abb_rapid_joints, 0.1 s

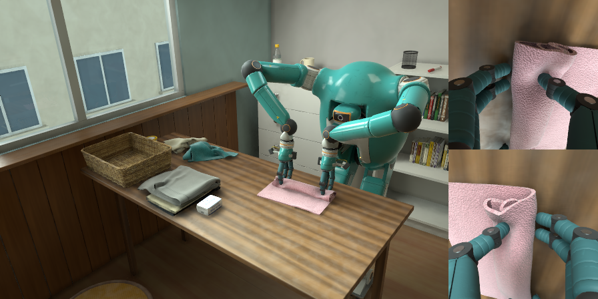R joints 121 52 -126 123 64 -44 -85, 421 -140 782, 20 4 -98, -96 -18 -21, 32, tips 0 -26 145, 12 23 147, -12 23 147. L joints 105 40 -99 118 -113 71 117, 394 45 783, 19 3 -98, 97 18 19, 35, tips 0 27 145, 12 -24 147, -12 -25 146. Torso joints 434. Base. Camera 1603 653 1557, -66 -64 -40, -67 74 -6
T_ROB_R: MoveAbsJ [120.6,52.3,-125.9,123.2,64.3,-44.0,-85.1], vmax, fine, tool0;
T_ROB_R: g_MoveTo 32.5;
T_ROB_R: Set_thumb [0.0,-26.3,145.5];
T_ROB_R: Set_index [11.5,23.5,146.8];
T_ROB_R: Set_middle [-11.5,23.0,146.9];
T_ROB_L: MoveAbsJ [104.7,40.0,-99.4,118.2,-112.7,70.7,117.1], vmax, fine, tool0;
T_ROB_L: g_MoveTo 34.9;
T_ROB_L: Set_thumb [0.0,27.5,144.7];
T_ROB_L: Set_index [11.5,-23.8,146.5];
T_ROB_L: Set_middle [-11.5,-25.2,146.2];
Set_torso [434.2];
Set_base [0.0,0.0,0.0];

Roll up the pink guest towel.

T_ROB_R: MoveAbsJ [120.2,52.5,-125.9,123.3,62.9,-44.2,-84.3], vmax, fine, tool0;
T_ROB_R: g_MoveTo 23.2;
T_ROB_R: Set_thumb [0.0,-23.2,145.6];
T_ROB_R: Set_index [11.5,18.0,146.8];
T_ROB_R: Set_middle [-11.5,16.9,146.9];
T_ROB_L: MoveAbsJ [104.3,39.5,-99.9,117.6,-113.1,70.7,117.1], vmax, fine, tool0;
T_ROB_L: g_MoveTo 32.7;
T_ROB_L: Set_thumb [0.0,29.6,145.3];
T_ROB_L: Set_index [11.5,-18.8,146.5];
T_ROB_L: Set_middle [-11.5,-21.2,146.2];
Set_base [0.0,-0.1,0.0];
